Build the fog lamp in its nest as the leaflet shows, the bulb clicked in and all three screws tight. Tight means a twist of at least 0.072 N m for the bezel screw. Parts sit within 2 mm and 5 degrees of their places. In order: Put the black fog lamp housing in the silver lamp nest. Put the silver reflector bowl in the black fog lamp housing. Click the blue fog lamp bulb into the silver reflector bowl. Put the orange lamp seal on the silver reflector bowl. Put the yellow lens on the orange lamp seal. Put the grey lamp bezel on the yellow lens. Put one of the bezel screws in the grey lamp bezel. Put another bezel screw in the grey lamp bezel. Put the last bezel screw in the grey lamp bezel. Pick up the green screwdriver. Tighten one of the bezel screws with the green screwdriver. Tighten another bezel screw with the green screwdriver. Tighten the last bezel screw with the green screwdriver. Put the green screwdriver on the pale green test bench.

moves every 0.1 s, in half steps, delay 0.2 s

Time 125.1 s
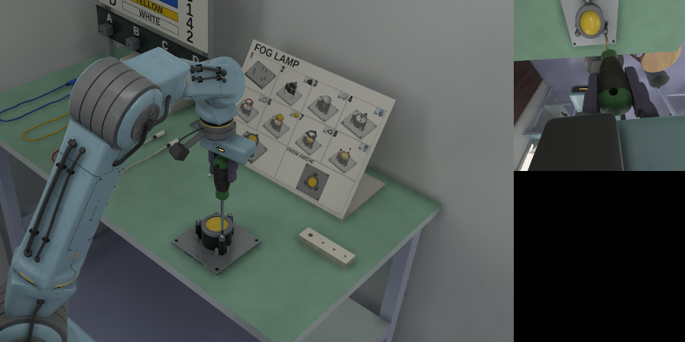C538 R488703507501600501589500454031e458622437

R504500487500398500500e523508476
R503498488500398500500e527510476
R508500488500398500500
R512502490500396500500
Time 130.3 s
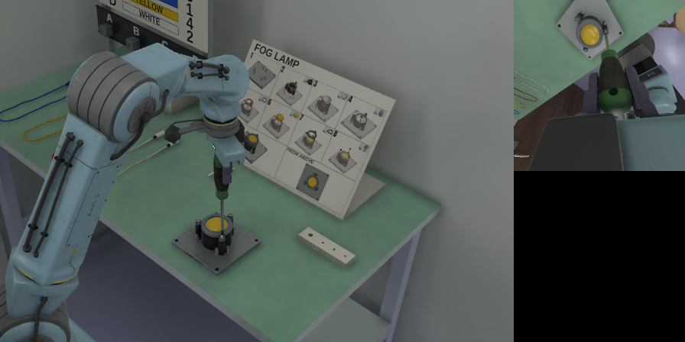C538 R489703509501600500547499412031e456622441

R492498485500396500500
R496500485500400500500
R501500485500400500500e520506477
R503500486500398500500
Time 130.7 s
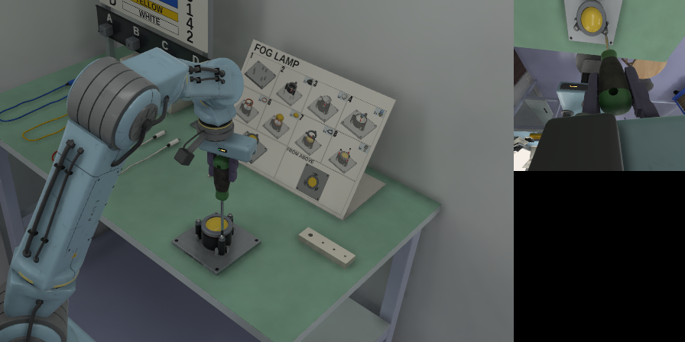C538 R487703507501600501596499471031e457622436

R504500487500398500500
R508500488500398500500
R512500488500396500500
R513502491500396500500e545522477
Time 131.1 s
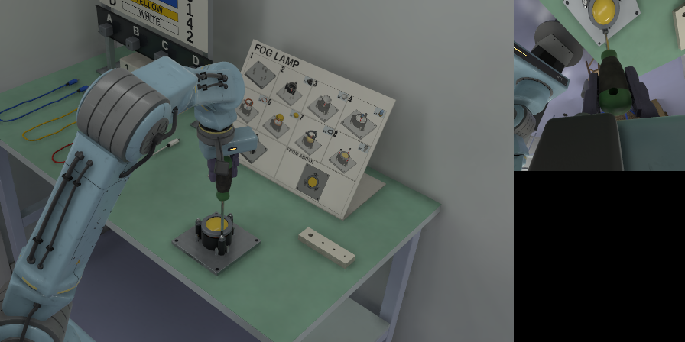C538 R487703504500600501588499547031e462623431

R511506496500414500500
R505510498500456500500
R497510501500508500500
R492506503500560500500
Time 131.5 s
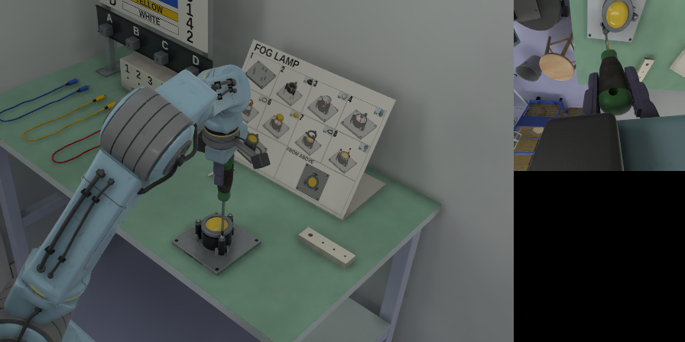C538 R490703502499600501533499594031e470627426

R488502507500592500500
R488502510500602500500
R490504511500604500500
R494504513500602500500e478492523
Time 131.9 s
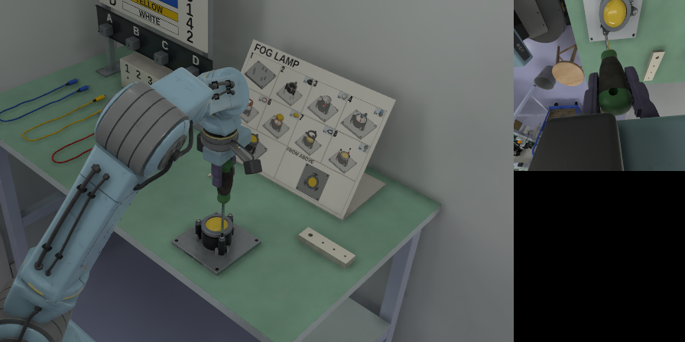C538 R489705502500600501564499577031e466625429

R496504513500602500500
R501502516499602502500
R501504516500602500500
R504504515500604500500
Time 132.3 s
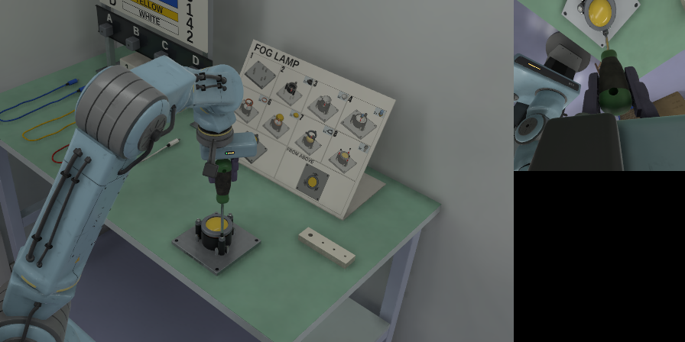C538 R487705505501600502600499509031e460622434

R506504514500604500500
R509504513500602500500e499504520
R511504510500598500500
R511504505502570501500
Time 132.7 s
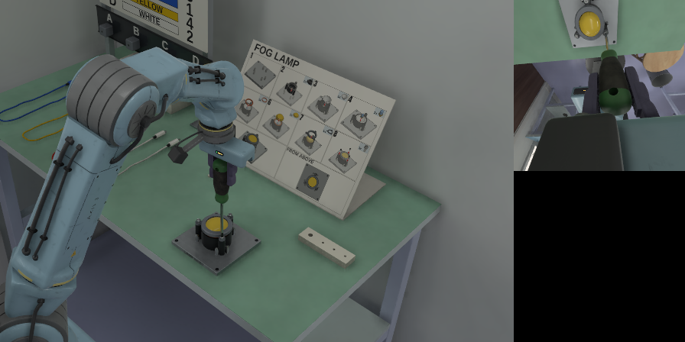C538 R488704508501600501577499436031e456622439

hold
R501504503500506500500
hold
hold
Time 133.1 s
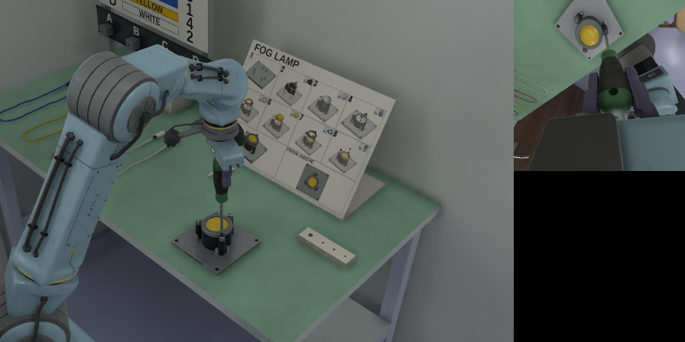C538 R489704509501600500538500407031e456622442

R501502498502494501500
R501502498502490501500
R499502502500490500500
R500500500500492500500
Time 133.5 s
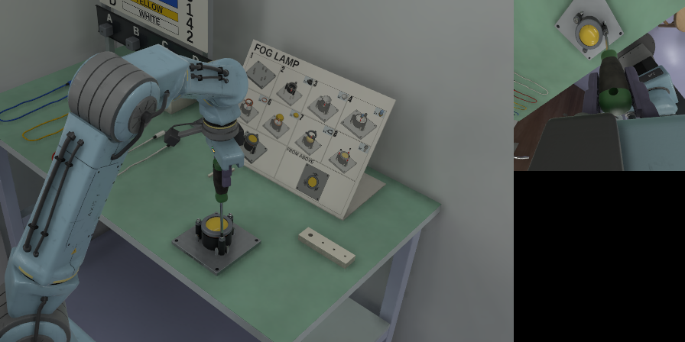C538 R489704510501600500538499408031e456622442

R500496500
R500492500
R500490500
R500490500
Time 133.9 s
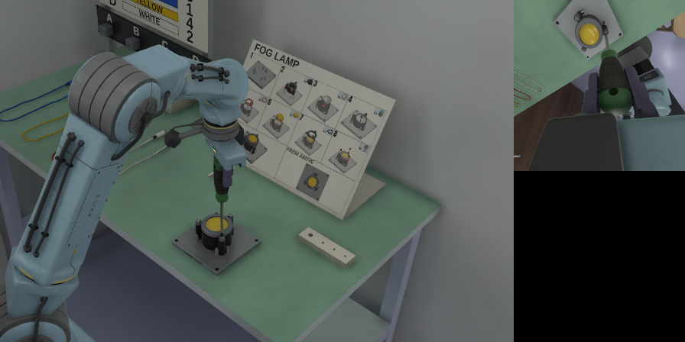C538 R489704509501600500543500410031e456622442

hold
hold
hold
R500504500
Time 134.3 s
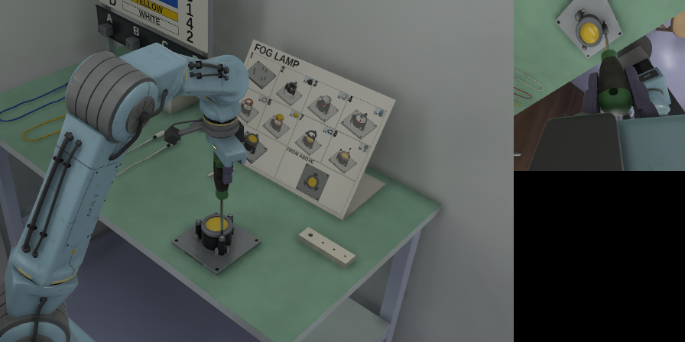C538 R489702509501600500543500410031e456622441

R500508500
R500510500
R501512498500502500500
R504508500500522500500
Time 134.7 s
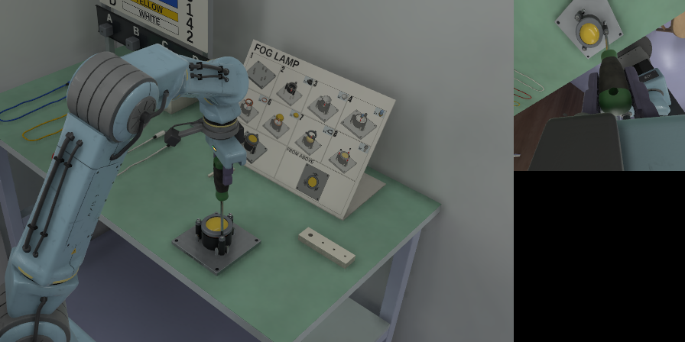C538 R489704510501600500543500410031e456622441

R505504503500542500500
R508504502500550500500
R504504500501550498500
R506504501500534500500
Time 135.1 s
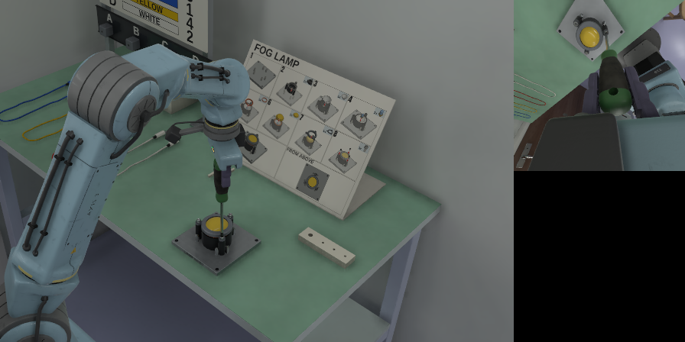C538 R490704510501600500525500403031e456622442

hold
R500504500500504500500
R498504499
hold
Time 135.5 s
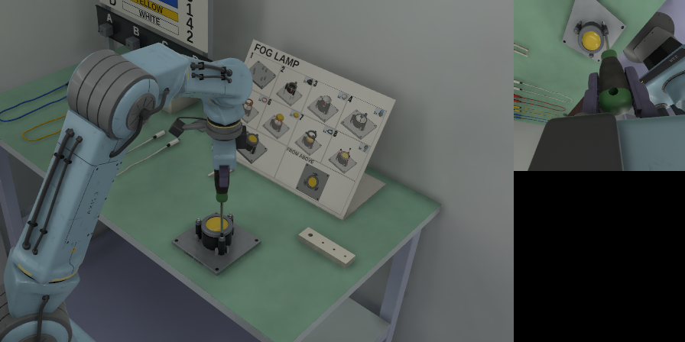C538 R491704510501600499506499400031e456622444

hold
R500504500500496500500
R500504500500492500500
R500502500500492500500
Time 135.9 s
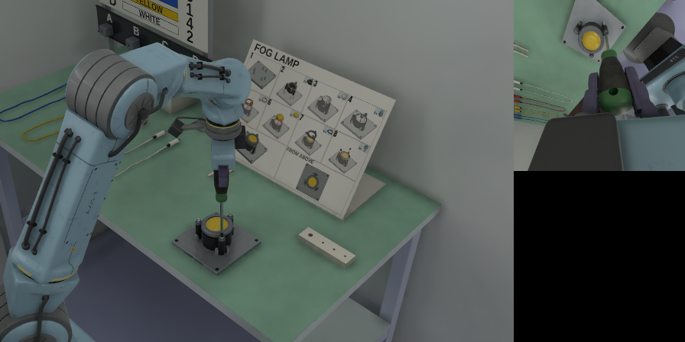C538 R491704510502600500507499400031e455622444

R500500500500494500500
R500496500500496500500
R500492500
R500490500
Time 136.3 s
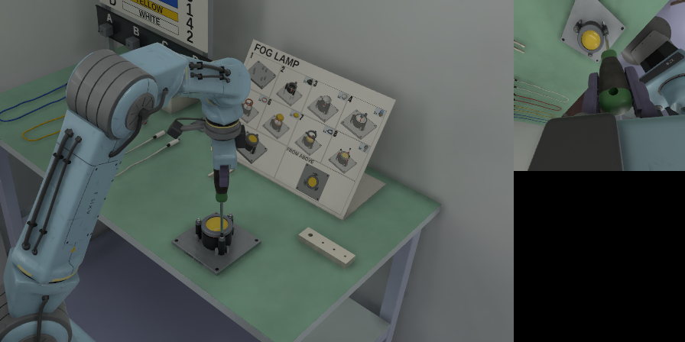C538 R490704510501600499512499401031e455622444

R500490500
hold
hold
hold
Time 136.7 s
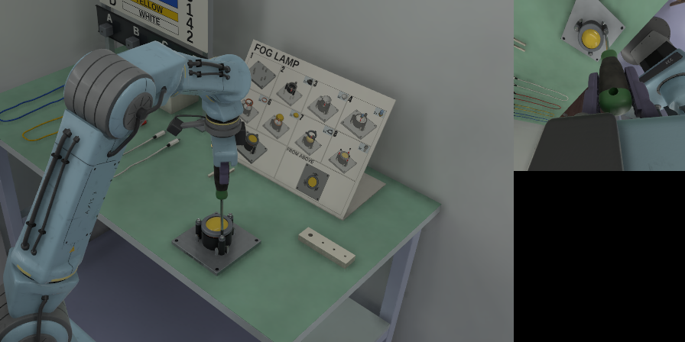C538 R490703510501600499512499401031e455622443

R496498498500482500500
R494496499500462500500
R487492498500434500500e505498485
R483492498500410500500
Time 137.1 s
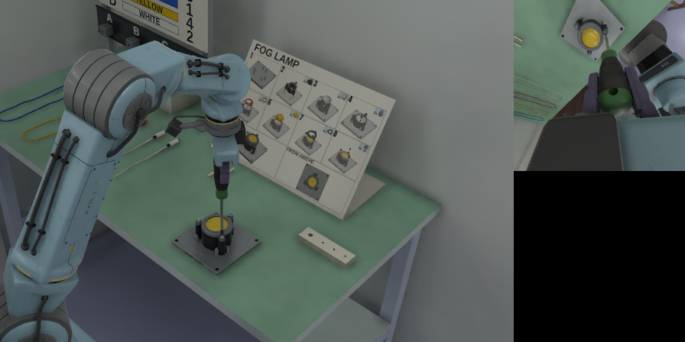C538 R490702510502600500522499402031e455622443

R480492499500402500500
R474490503500400500500
R471492506500402500500
R469494509500400500500e512502490
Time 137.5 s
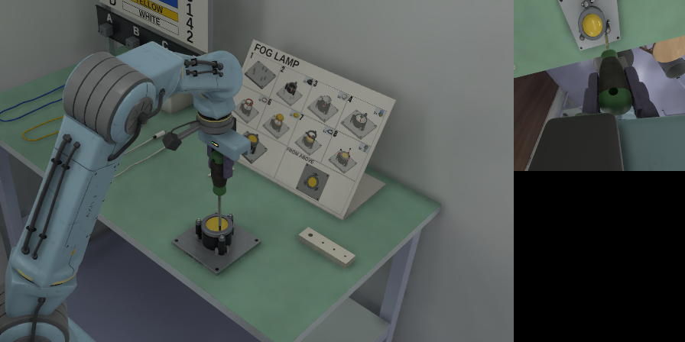C538 R486701510501600501578499437031e455621440

R470498512500400500500
R471498513500398500500
R477502511500398500500
R485504508500400500500
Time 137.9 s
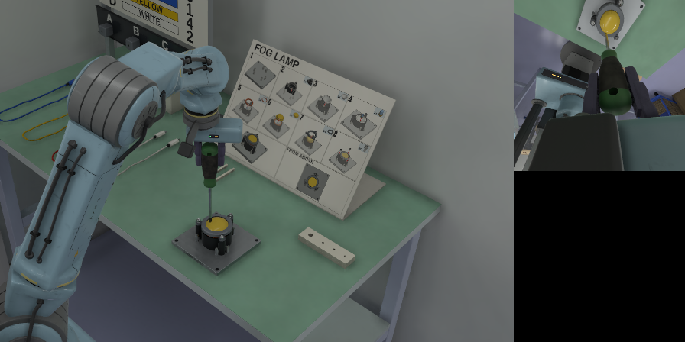C538 R479700512501600501600499509031e457621438

R493504505499400502500e537518493
R498504504499400502500e545520491
R504506500500400500500
R509504500500406500500
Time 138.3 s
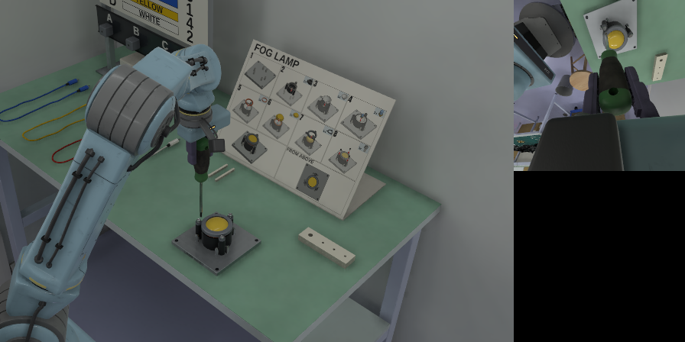C538 R476700514499600501565500576031e463624437

R506502501500442500500
R504500497502480501500
R499500497
R500500500500500500500
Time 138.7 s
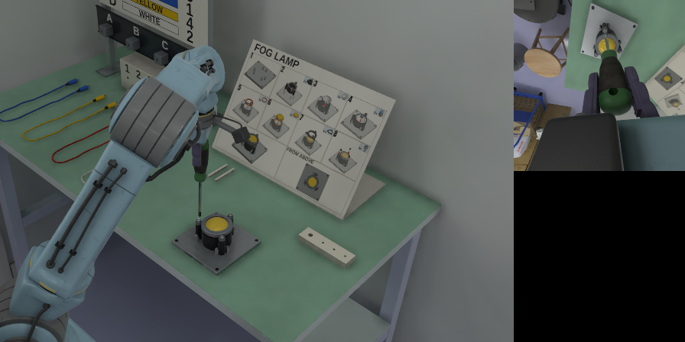C538 R478701514499600501516500599031e470628435

hold
hold
R500502500
R500506500
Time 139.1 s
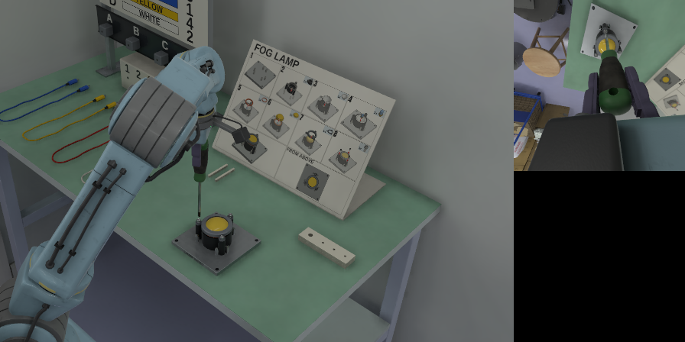C538 R478701513499600501515499599031e470628435

R498510499
R498510499
R500508500
R500508500500506500500
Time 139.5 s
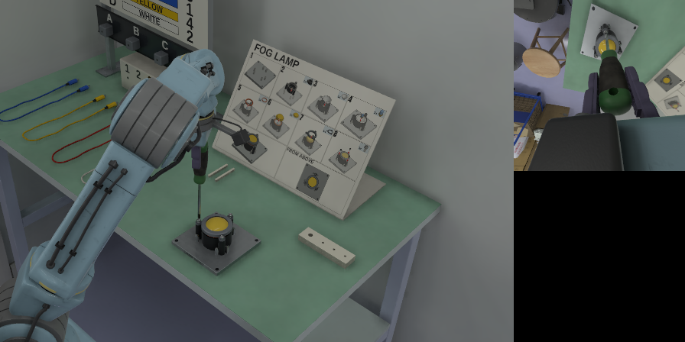C538 R477703513499600501515499599031e470628435

R495506502500542500500
R489504504500584500500e471486510
R488504507500602500500e464484514
R489504508500602500500e464486518
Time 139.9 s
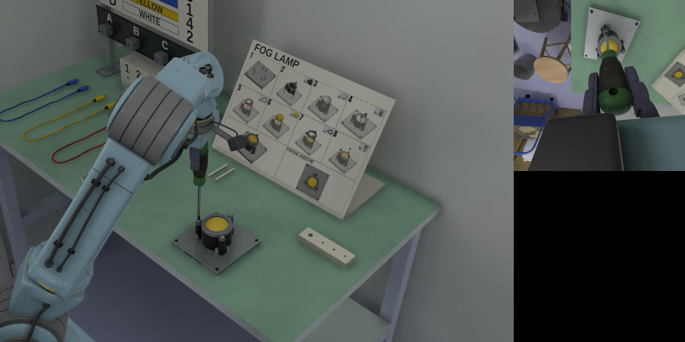C538 R477704514499600501537500593031e469627436

R491504513498604499500e468488520
R492504516498604499500e472492522
R496504513500604500500e473492523
R497504514501606498500e477494520
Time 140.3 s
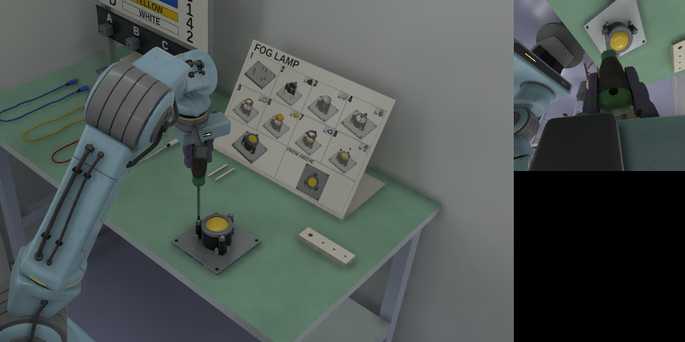C538 R474704516500600501592500540031e462624440

R502504514500604500500
R504504515500606500500
R506504514500604500500
R509504513500604500500
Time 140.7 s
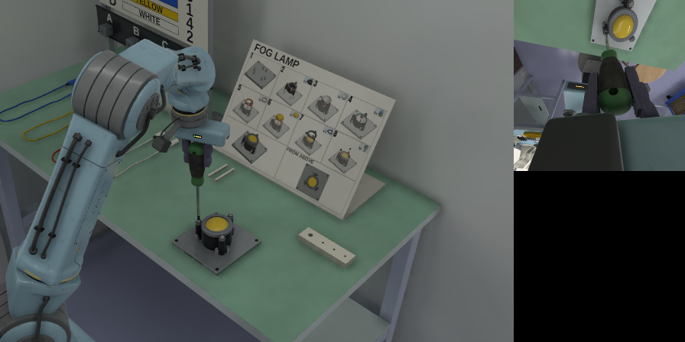C538 R474704519501600501593500462031e457623444

R513504511500606500500
R513504509500606500500e495502515
R515504505500608500500e497502512
R518504500502608501500e493502510
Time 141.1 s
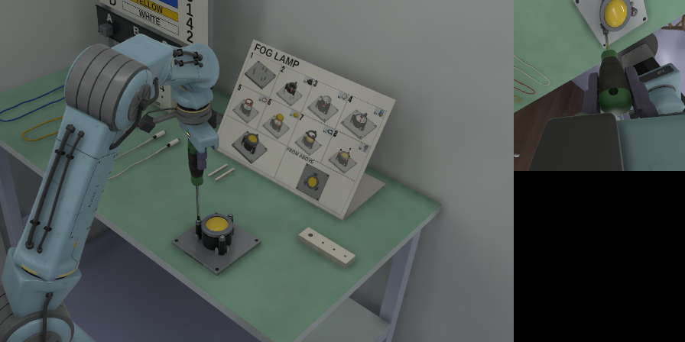C538 R476704522502600500537499407031e453623449

R513504500501608498500e491500509
R513504495501610498500
R515504492502610501500
R512504488502610501500
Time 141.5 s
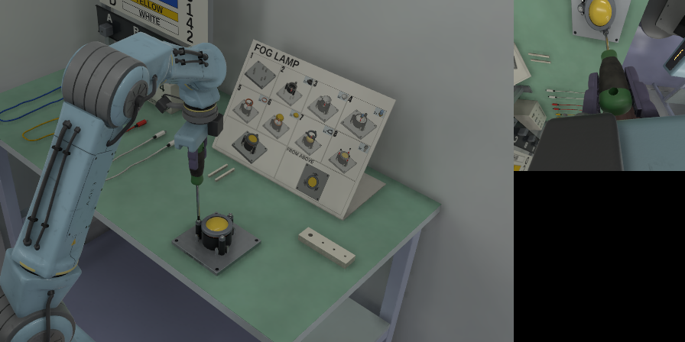C538 R479704522502600498457499410031e452623451

R510504489500612500500
R504504487501610498500
R502504487501606498500
R499504488501592498500
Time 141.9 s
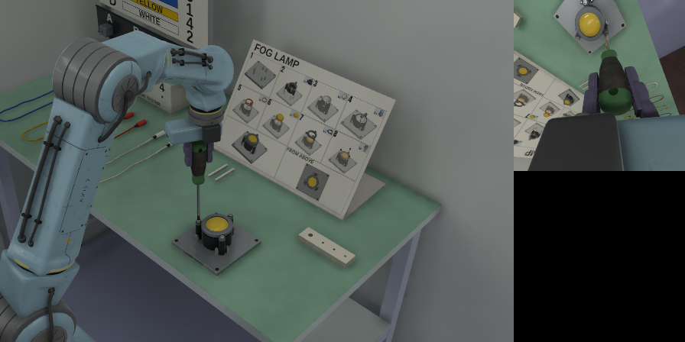C538 R482704519500600498404499471031e449622453

R502504492502552501500
R501504498502514501500
hold
hold
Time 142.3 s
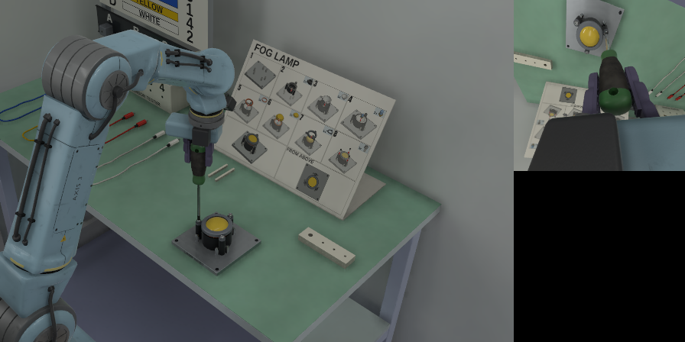C538 R482704517499600499403499523031e445621453

R501498503500494500500
R500492504500482500500
R500490509500446500500e512502495
R498492513500410500500
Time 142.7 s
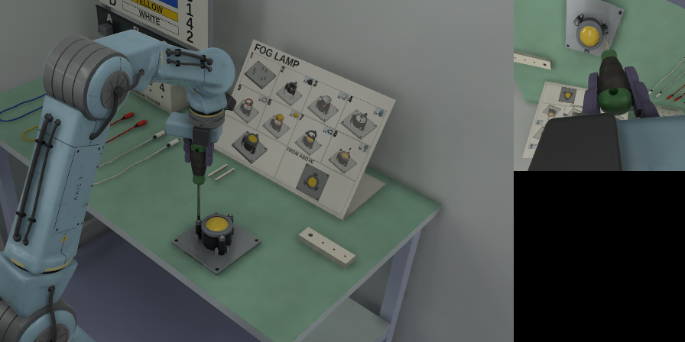C538 R482703517499600498402500520031e445621453

R499498515499396502500
R496498513499396502500
R490500511500394500500
R487500509500392500500
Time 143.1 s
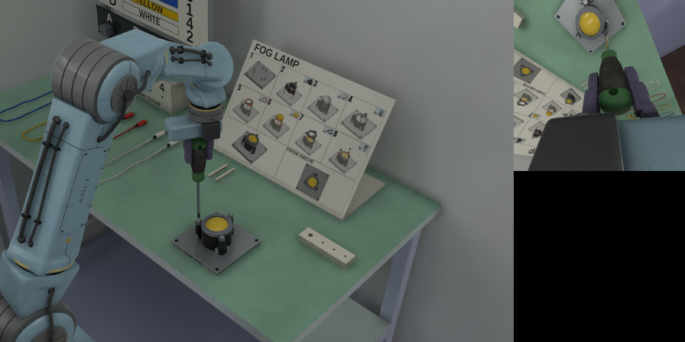C538 R481702520500600498411499455031e448622452

R486500506500394500500e515502492
R488500505499392502500
R487500500499392502500
R483500498500394500500
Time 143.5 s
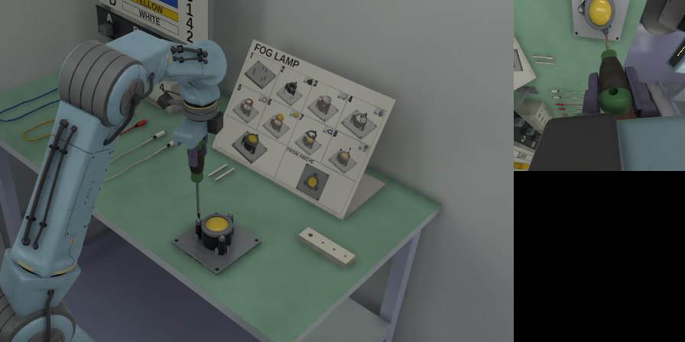C538 R479702522502600499472500404031e451623451

R485498495500394500500
R487498491500392500500
R487500489500394500500e512498479
R490500488500396500500e515500478
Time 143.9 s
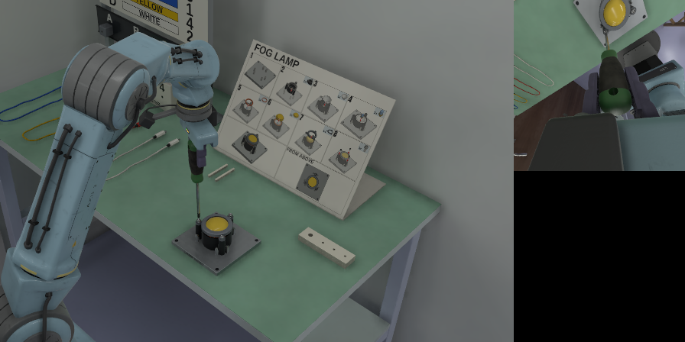C538 R476702521502600500551499414031e452622449

R495500487500398500500e514500480
R496500485500398500500e514500480
R499498484500398500500e517502479
R503500486500400500500e520506481
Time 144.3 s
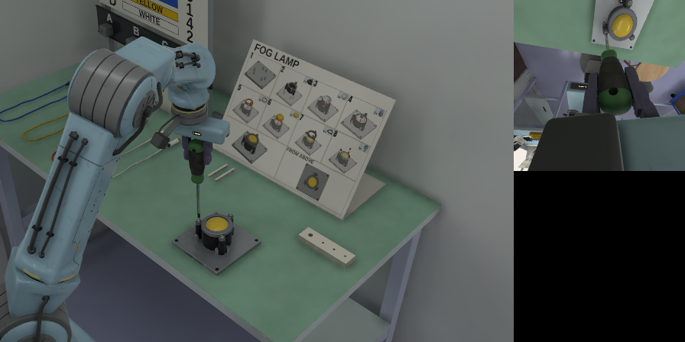C538 R474702518501600502597499477031e455622444

R504500487500398500500e523506480
R506500487500398500500e528508480
R511500487500396500500
R512500490500396500500
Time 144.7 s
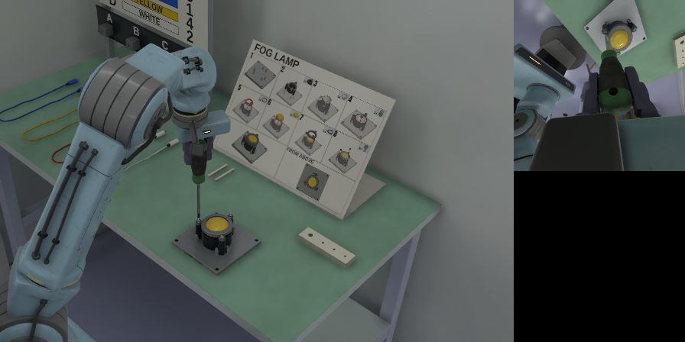C538 R474702515500600502586499552031e460623440

R512502493500394500500
R511506496500418500500
R509510500499462502500
R499510502499514502500e505504503
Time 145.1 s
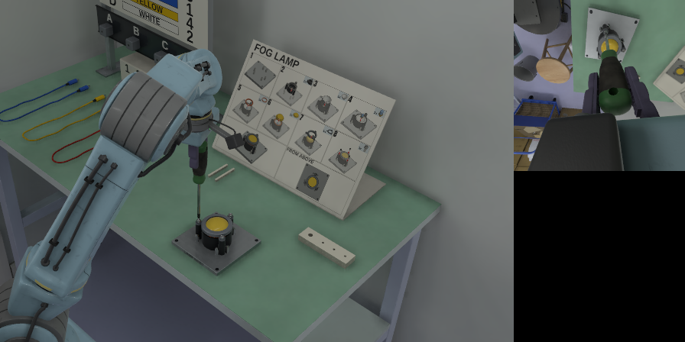C538 R477703513499600501524499597031e467626436

R490506502500566500500e481490506
R485504504501594498500e463482511
R488502507500604500500e460482518
R488504512500604500500e465488521
